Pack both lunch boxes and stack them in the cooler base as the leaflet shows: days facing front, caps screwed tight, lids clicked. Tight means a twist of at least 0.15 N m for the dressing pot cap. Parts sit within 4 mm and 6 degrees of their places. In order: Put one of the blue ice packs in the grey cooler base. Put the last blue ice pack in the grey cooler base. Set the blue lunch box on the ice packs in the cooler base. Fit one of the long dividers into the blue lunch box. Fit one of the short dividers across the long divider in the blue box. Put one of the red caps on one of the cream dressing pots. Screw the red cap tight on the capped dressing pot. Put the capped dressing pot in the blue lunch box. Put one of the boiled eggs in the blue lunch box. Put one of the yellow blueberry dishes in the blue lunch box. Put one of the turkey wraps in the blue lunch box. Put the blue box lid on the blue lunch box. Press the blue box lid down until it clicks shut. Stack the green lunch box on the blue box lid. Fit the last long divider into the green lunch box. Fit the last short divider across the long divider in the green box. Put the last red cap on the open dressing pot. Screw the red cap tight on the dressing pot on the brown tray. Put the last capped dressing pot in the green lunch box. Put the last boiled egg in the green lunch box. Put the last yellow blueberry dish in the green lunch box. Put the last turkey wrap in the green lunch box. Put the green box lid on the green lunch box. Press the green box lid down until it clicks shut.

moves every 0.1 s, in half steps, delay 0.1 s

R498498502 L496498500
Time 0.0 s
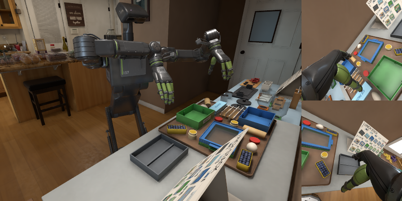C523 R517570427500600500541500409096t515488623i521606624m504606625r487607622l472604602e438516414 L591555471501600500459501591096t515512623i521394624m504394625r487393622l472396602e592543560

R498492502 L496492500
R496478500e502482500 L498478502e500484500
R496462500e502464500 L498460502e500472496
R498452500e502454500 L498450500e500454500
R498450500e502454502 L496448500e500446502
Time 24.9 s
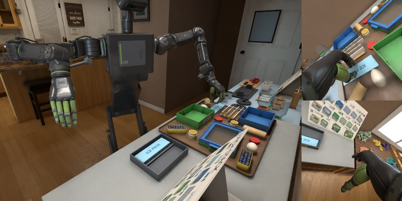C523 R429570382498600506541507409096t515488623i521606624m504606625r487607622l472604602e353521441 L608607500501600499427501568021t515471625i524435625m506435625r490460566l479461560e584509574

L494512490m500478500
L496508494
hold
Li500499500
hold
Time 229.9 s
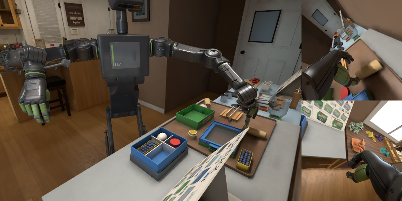C523 R406571379497600506529507404017t515531625i524563625m506563625r490541566l479539560e339532445 L630605437511599511430516430058t515490624i524417625m506416625r490460566l479461559e584536482

L498498502
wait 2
L500518498498500502500t500499500
L502538496496502502500t500494500i500503500m500503500r500500499
L500548496496502500500t500498500r500499500
L500546500t500493500i500503500m500503500r500500499
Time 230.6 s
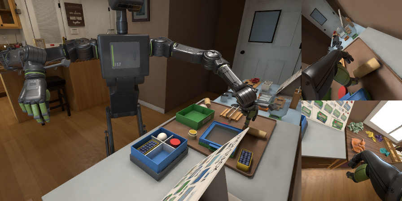C523 R406571379497600506529507404017t515531625i524563625m506563625r490541566l479539560e339532445 L630610436510599510430514430056t515488624i524417625m506417625r490460566l479461559e583538480

L498534502t500501500i500501500m500501500r500500501
L500518502
L498506500
L498500500
L500498502r500500499
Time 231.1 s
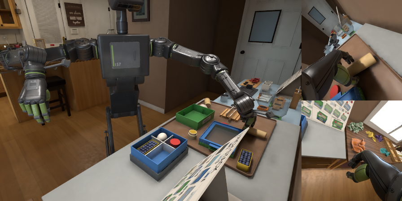C523 R406571379497600506529507404017t515531625i524563625m506563625r490541566l479539560e339532445 L630618435510599509430514430052t515487624i524420625m506420625r490460567l479461559e581543478

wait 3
Lt500495500i500505500m500505500
hold
Lt500495500i500505500m500505500
Lt500496500i500505500m500505500
Lt500496500i500505500m500505500
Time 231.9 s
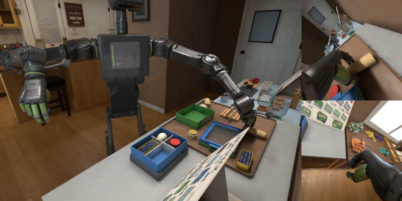C523 R406571379497600506529507404017t515531625i524563625m506563625r490541566l479539560e339532445 L630618435510599509430514430043t515483624i524424626m506424625r490460566l479461559e581543478

Lt500496500i500505500m500505500
Lt500496500i500506500m500505500
Lt500497499i500502499m500501499
Lt500491499i499503499m500503499r500500498l500500498
Lt501486497i499505498m500505498r500500497
L498492502t501486497i499506499r500500497l501500497
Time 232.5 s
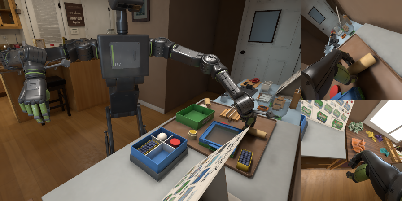C523 R406571379497600506529507404017t515531625i524563625m506563625r490541566l479539560e339532445 L630618435510599509430514430034t515479624i523429625m506429625r490460565l479461558e581543478

L498480502t501486497i499508499m500508498r500500497
L496462500r500500497l501499498
L490442496500504502500i500509498r500500497l500500498
L472432483500512502500i500507498r500500497l500500498e514458510
L445432464502522502500
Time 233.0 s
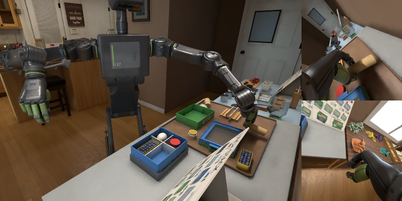C523 R406571379497600506529507404017t515531625i524563625m506563625r490541566l479539560e339532445 L628609434510599509428513432030t515476624i524432625m507431625r490460560l479460555e583539481

L425440452504530502500r500499497l500499498
L418448446504532502500
L416452446504532502500
L416456446504534502500r500499499l500499499
L413462447504536502500e483480465
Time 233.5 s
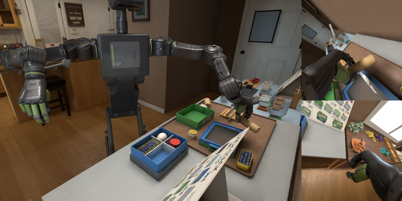C523 R406571379497600506529507404017t515531625i524563625m506563625r490541566l479539560e339532445 L607594420511599509411514456029t515476624i524432625m507432625r490459557l479459552e583531479

L409466449506536502500t501487497i499507499m499507498r499499499l500499499e479478463
L407470451506536502500e475484459
L405474451504536502500e473488461
L403478453504536502500m500506498r500498499e471490461
L403480455504536502500e465490455
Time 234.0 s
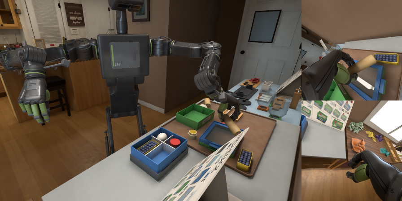C523 R406571379497600506529507404017t515531625i524563625m506563625r490541566l479539560e339532445 L582586405513599510401514490028t515476624i524433625m506433625r490458556l478458551e577526469

L401488459506538502500e463494457
L399490461506538500500e459494457
L399494463504536500500e455500455
L399498465504536500500e453502457
L397504469504538500500e449500459
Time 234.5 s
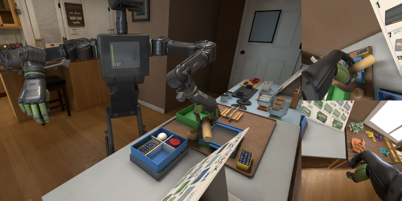C523 R406571379497600506529507404017t515531625i524563625m506563625r490541566l479539560e339532445 L555584393516598510404513525028t515476624i524433625m506433625r490457556l478458551e567524457

L397510471504538498500e449500461
L397514473504536498500e443506462
L397520475504536500500e441510464
L407522479502534498500
L424520484502528498500
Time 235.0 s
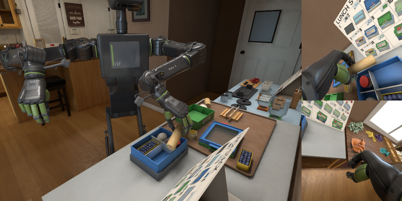C523 R406571378497600506529507404017t515531625i524563625m506563625r490541566l479539560e339532445 L526588385521597508419513557028t515476624i524433625m506433625r490457556l478458551e552525446

L444514488500520500500
L464508493500512500500
L482504499500508500500
L494500502
hold
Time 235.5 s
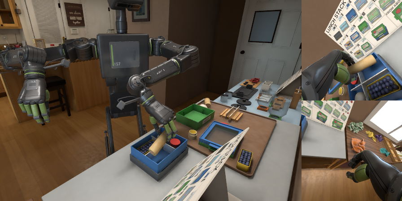C523 R406571379497600506529507404017t515531625i524563625m506563625r490541566l479539560e339532445 L515592382524597506429513569028t515476624i524433625m506433625r490457556l478458551e543528442

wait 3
L504496502
hold
hold
L502498504
hold
L502500502
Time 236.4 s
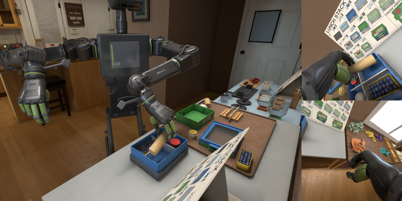C523 R406571379497600506529507404017t515531625i524563625m506563625r490541566l479539560e339532445 L515592382523597506429513569028t515476624i524433625m506433625r490457556l478458551e544528443

L502510504496500502500
L500522506494500502500
L500534504494500502500
L500542502e490524498
L502544502e490520498
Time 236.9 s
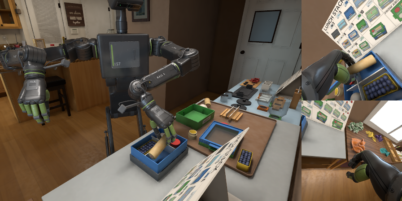C523 R406571379497600506529507404017t515531625i524563625m506563625r490541566l479539560e339532445 L515598382522597503428515568028t515476624i524433625m506433625r490457556l478458551e544531443

L502540504500500500500
L500528504
L500512502
L502504502
hold
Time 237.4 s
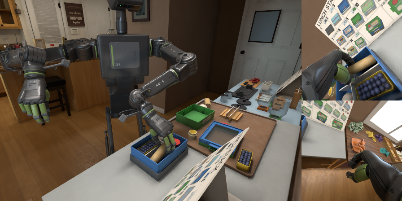C523 R406571379497600506529507404017t515531625i524563625m506563625r490541566l479539560e339532445 L515606382523597503428515568028t515476624i524433625m506433625r490457556l478458551e542536443

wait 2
Lt501494499i500503499m500503499
Lt501500500i500501500m500501500
Lt500502500i500498500m500498500
Lt500504500i500496500m500496500
Lt500504500i500495500m500495500
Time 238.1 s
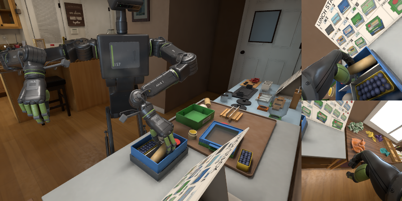C523 R406571378497600506529507404017t515531625i524563625m506563625r490541566l479539560e339532445 L515606382523597503428515568032t516477624i524431626m506431625r490457556l478458551e542536443

Li500497500m500497500
Lt500504500
Lt500505500
Lt500506500
hold
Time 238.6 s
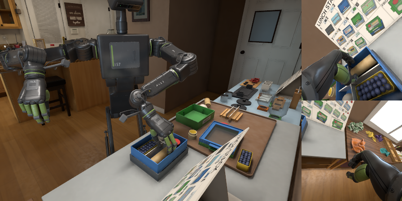C523 R406571378497600506529507404017t515531625i524563625m506563625r490541566l479539560e339532445 L515606382523597503428515568036t516478623i524427626m506427625r490457556l478458551e542536443

Lt500507501
hold
L498496504t499507501
Lt499508501
L498492504
L498488506
L498474506t499508501
L500460504t500507500
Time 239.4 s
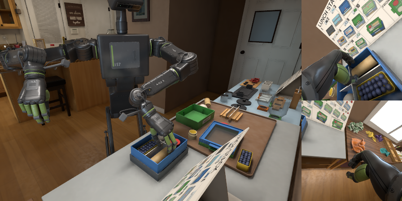C523 R406571378497600506529507404017t515531625i524563625m506563625r490541566l479539560e339532445 L515605382523597502428515568040t515482624i524427626m506427625r490457556l478458551e543535443

L502454502t500501500i500498500m500499500r500501502l500501501
L504458502t500495500r500502504l501502503
L504472502t500494500m500499500r500504505l501503504
Lm500499500r500501506l501501505
Lr500500504
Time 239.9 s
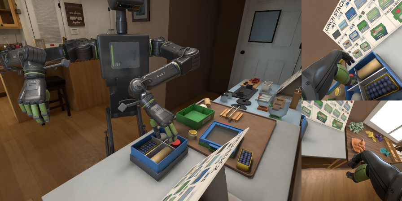C523 R406571379497600506529507404017t515531625i524563625m506563625r490541566l479539560e339532445 L515595382522597502428515568042t515482624i524425626m507426625r490460560l479461555e545530443

L500498502r500499503l500500503
Lr500500502
Lt500501500i500498500
Lt500507501i498491501m499508497
Lt500518501i496480501m498522480r500500501
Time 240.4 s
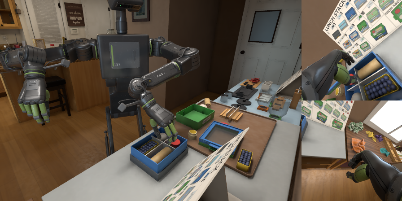C523 R406571379497600506529507404017t515531625i524563625m506563625r490541566l479539560e339532445 L515595382522597503428515568042t515482624i524424626m507426625r490459565l478461558e544530443

Lt500523500i494478500m499529461l500500501
Lt500522498i494480497m501520456
Lt500515498i495489497m501507473r500500501
Lm501501489
Lm500501496
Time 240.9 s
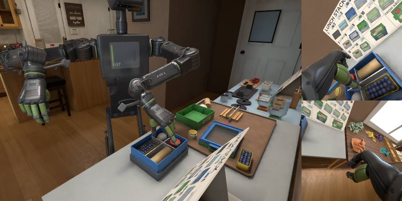C523 R406571379497600506529507404017t515531625i524563625m506563625r490541566l479539560e339532445 L515595382522597503428515568069t515510624i516396624m506456577r490459566l478461559e544530443

hold
hold
Rt499495501i500507502m500495497
Rt499481502i498522503m499484484
Rt499468501i496533501m499480466
Rt500465497i493531497m501487457
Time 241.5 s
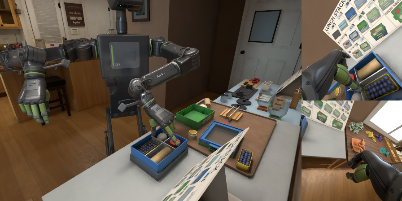C523 R406571379497600506529507404024t515525626i523572627m505556620r490541566l479539560e339532445 L515595382522597503428515568071t515512623i515395624m506457574r490459566l478461559e544530443

Rt501475496i495521496m501497468
Ri496510497
hold
Rm500500498
Rt500499500i499500500m500500499 B500500501
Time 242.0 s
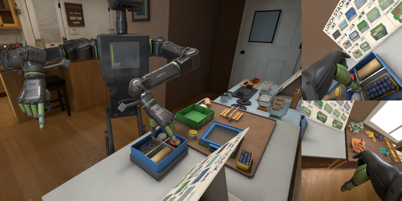C523 R406571379497600506529507404071t515489623i516606624m506544575r490541566l479539560e339532445 L515595382522597503428515568071t515512623i515395624m506457574r490459566l478461559e544530443

B500500509
B500500522
B500499536
B500499549
B500499559
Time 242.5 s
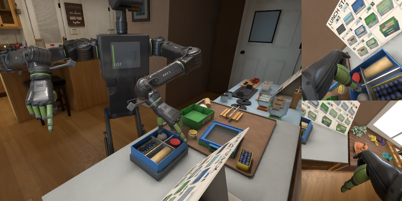C523 R416571375497600506536507407072t515488623i515606624m506544574r490541566l479539560e344532438 L525595387522597504423515562071t515512623i515395624m506457574r490459566l478461559e548530448

B499499566
B499499571
B500499572
B500499570
B500499565
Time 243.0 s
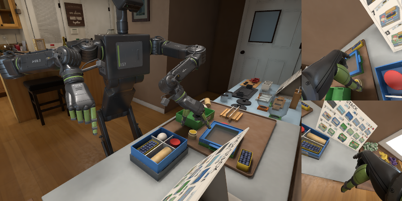C523 R452571369495600505559507420072t515488623i515606624m506544574r490541566l479539560e365532411 L554595409520597510410515540071t515512623i515395624m506457574r490459566l478461559e560530473

B500499556
B500500546
B500500534
B500500519
hold
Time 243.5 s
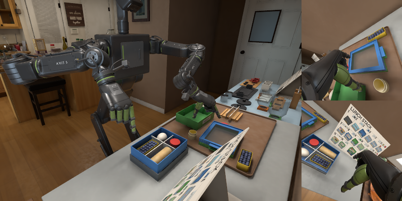C523 R477571370494600504573507432072t515488623i515606624m506544574r490541566l479539560e386532395 L570595427518597513404515523071t515512623i515395624m506457574r490459566l478461559e565530494

hold
R524506509t500505501i500497501 L522502513494508504500t500494501i500503501 B500500500
R552514515500498498500t500513501i500489501 L551508523488516510500t500484501i500512501
R577522524502498496500t500514501i500489501 L579514532484524516500t500484501
R593528529502498494500i500487500 L593518539481530519500t500488500i500513500e553498612
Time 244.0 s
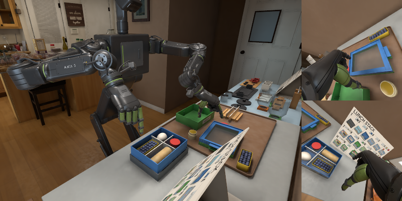C523 R485574372495600505573507432060t515495624i515597625m506544574r490541566l479539560e392536392 L577597430514599506405512530056t515501624i515404626m506457574r490459566l478461559e570530502

R599530529502496494500t500505499i500494500 L599518541479534521500i500505500
R597530529502496494500t500504498i500494500 L595516539481534521500t500497500
R597530527502498494500t499500500i500493500r500500499 L583514534483530520500i500503500
R597532527502498494500t500509500i501486500m500500497r500500497l500501498 L569510528486524516500
R597532527500496494500t500504500i500496500m500500499r500500499l500501500e590528505 L547508519492516512500e505500530
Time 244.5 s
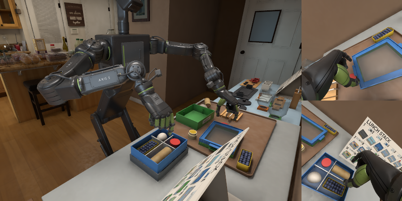C523 R512583379500600508576505435044t515505625i515584625m506544574r490541566l479539559e416548387 L601602439495599489417502555043t515493624i515412625m506457574r490459566l478461559e580532530

R597532527500496494500t500501500i500504500m500500501r500500501l500500501e588524509 L528502511494508506500e502496512
R597532527502498492500e588524515 L514498506496504502500
R597532527502498492500m500500501
R597530527502498494500
R599532527502498494500
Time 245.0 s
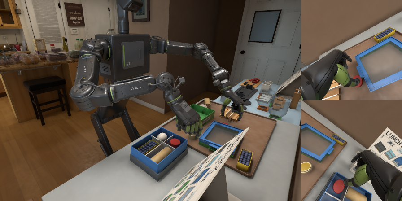C523 R540592386505599510578503437042t515507625i515586625m506543574r490541566l479539560e440555391 L607603441490598486420500561042t515493624i515414625m506457574r490459566l478461559e580532535

R599532527502498492500
R595530525502496492500
R581526522
R564520518500498496500
R542514511500500494500 L496496500
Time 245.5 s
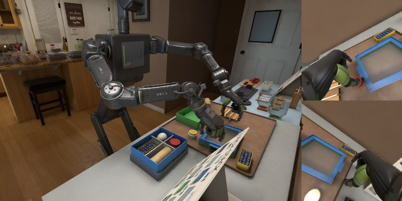C523 R566601394508599513580501439042t515507625i515586625m506543574r490541566l479539560e463558401 L607603441490598486420500560042t515493624i515414625m506457574r490459566l478461559e580532535

R524506505
R508502500
R500498500
hold
hold
hold
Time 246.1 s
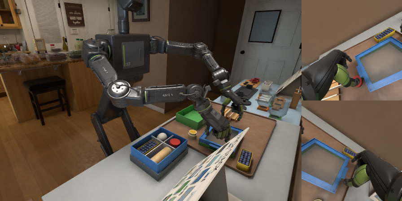C523 R571603395510599513579500439042t515507625i515586625m506543574r490541566l479539560e469559405 L607603441490598486420500560042t515493624i515414625m506457574r490459566l478461559e580532535

hold
L494498500
hold
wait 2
R496518498 L496516498
R494540496 L496538498
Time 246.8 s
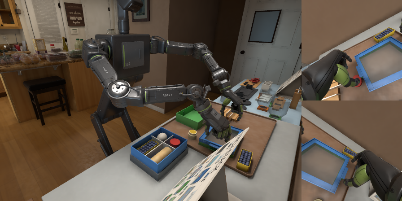C523 R571603395511599513579500439042t515507625i515586625m506543574r490541566l479539560e469559405 L606603441490598486420500560042t515493624i515414625m506457574r490459566l478461559e580532535

R494552498 L494548498
R496548502e504514510 L494544496
R498534504e506508508 L494532496
R498520502e506504508 L496516498
L496506500
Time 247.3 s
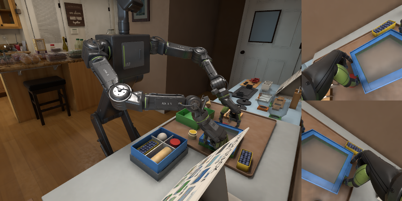C523 R571615394510599513579500439042t515507625i515586625m506543574r490541566l479539560e469563407 L606615440490598486420500561042t515493624i515414625m506457574r490459566l478461559e579538532

R498500502
hold
hold
R502496506t500504499i500494500 L492496494t500496500i500506500
R506496512 L486496488
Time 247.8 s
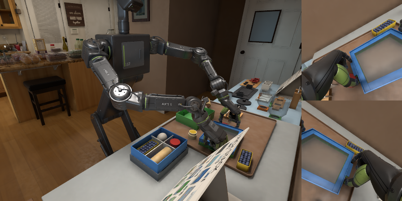C523 R571616395510599513579500439042t515507625i515586625m506543574r490541566l479539560e469563408 L606615440490598486420500560042t515492624i515414625m506457574r490459566l478461559e579539532

R506496510t500504500i500495500 Lt500496500i500505500
R502496508502500498500t501505500 L492494494t502496500i501504500
R500486508502500498500 L492486496t503496500
R498472506i501497500 L488472494t503496500
R490450502t503506500i502492500m500500499r500500499l500500499 L482450491t503500500i501501500
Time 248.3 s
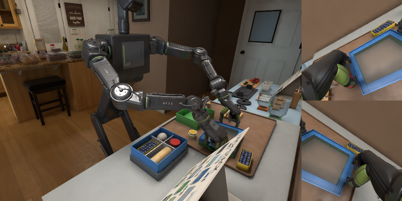C523 R572615396510599513579500438036t513512624i514582625m506543574r490541566l479539560e470563409 L605614439490599486420500560037t512489624i514418625m506457574r490459566l478461559e579539531

R476436499t504517498i503481498m500500497r500500497l500500497 L470436487t503489499i502512499m500500499r500500499l501500499e504470500
R454432491500500498500t504528495i504471494l501500497 L449432479t504477497i503524496m500500497r500500497l501500497e502468492
R436434484t504521497i503479496m500500497r500500497 L429436472498504502500t505469494i504530493e501472482
R423446480502502500500t503517498i502483497m500500497r500500497l501501497 L415446466t504479497i503520496m501500497r500500497l501500497e499474476
R415458478t503512499i502488499m500500497 L411456463500504500500t504484498i503516498m501500497r500500497l501499498e495486464
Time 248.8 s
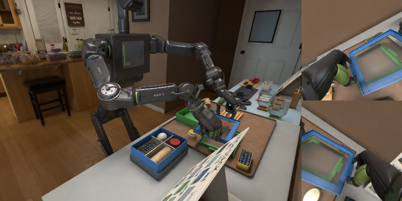C523 R561599392511599512578499437028t513516624i514576625m506544571r490540563l479539557e460559400 L594599435490598485420501561028t512484624i514425625m506457571r490459563l479461557e580531531

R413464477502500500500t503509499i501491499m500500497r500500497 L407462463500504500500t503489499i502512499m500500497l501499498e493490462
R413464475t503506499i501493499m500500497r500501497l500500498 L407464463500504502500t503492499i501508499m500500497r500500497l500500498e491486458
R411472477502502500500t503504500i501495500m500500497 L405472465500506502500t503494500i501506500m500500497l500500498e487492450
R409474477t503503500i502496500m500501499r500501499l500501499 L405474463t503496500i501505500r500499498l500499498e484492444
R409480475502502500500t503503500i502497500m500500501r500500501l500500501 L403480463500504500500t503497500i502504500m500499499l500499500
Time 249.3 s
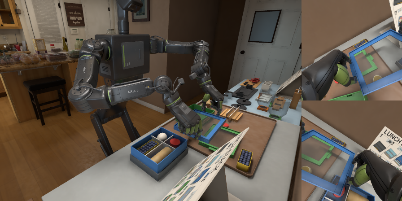C523 R536591383512599512576499435030t512515624i514577625m506544566r490541559l479540553e438557391 L571590425489598486422500563029t512485624i514423625m507457566r490460559l479460553e578528522

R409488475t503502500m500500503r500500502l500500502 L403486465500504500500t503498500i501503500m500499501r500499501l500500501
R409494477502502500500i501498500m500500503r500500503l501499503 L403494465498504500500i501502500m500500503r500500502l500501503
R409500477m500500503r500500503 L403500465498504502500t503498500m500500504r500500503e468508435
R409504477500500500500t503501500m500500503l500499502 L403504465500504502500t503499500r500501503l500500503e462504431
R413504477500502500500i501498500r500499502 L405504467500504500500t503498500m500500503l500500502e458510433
